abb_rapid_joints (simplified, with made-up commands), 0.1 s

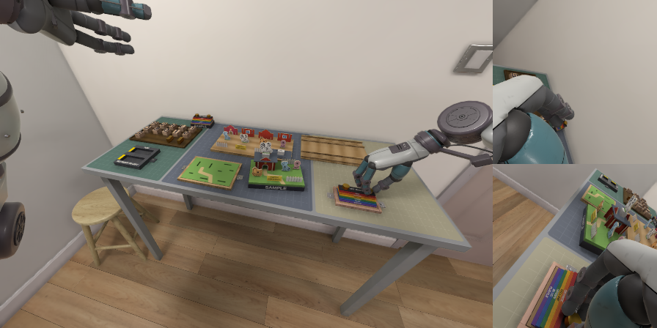R joints 131 66 -102 98 124 -63 -60, 699 -321 48, -1 0 -100, 14 99 0, 9, tips 17 43 152, 34 70 154, 9 75 155. L joints 87 48 -2 136 48 -104 133, 657 300 446, 76 -62 -21, -54 -77 33, 119, tips 21 14 152, 30 -130 154, 6 -130 154. Torso joints 332. Base. Camera 250 12 454, 78 11 -62, 14 -99 0
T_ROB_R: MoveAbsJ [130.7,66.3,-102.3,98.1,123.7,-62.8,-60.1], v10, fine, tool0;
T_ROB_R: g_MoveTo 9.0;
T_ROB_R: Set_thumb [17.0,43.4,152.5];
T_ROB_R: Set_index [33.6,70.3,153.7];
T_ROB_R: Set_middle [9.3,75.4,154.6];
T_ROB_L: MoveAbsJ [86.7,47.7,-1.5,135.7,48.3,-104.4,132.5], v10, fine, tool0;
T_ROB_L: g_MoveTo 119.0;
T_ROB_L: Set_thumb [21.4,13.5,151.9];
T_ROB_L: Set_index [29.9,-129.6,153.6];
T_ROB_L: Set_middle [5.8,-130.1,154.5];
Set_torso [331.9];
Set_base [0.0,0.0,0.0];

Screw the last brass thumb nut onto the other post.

T_ROB_R: MoveAbsJ [131.3,68.7,-103.1,101.9,118.2,-56.3,-47.5], v200, fine, tool0;
T_ROB_R: g_MoveTo 0.0;
T_ROB_R: Set_thumb [27.5,61.5,146.8];
T_ROB_R: Set_index [32.0,65.9,152.0];
T_ROB_R: Set_middle [8.1,64.0,149.9];
T_ROB_L: MoveAbsJ [86.7,47.7,-1.6,135.6,48.2,-104.3,132.5], v10, fine, tool0;
T_ROB_L: Set_thumb [21.3,13.5,151.9];
Set_base [0.0,-0.2,0.0];
